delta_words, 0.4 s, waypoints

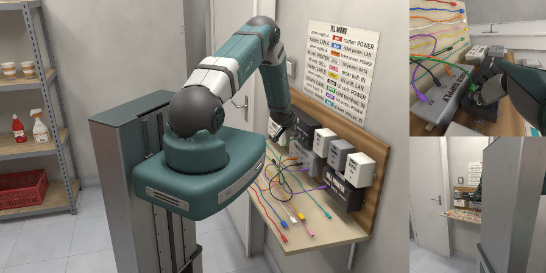R 363 578 1238, 70 70 14, -20 0 98, 3, tips 16 33 124, 16 57 125, 6 45 63. Base. Camera 1664, -1 41 91, 100 3 0

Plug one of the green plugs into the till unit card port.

R right 12 down 4 tipaway 0 close 3t502529487i505472486m500500500 B500500500
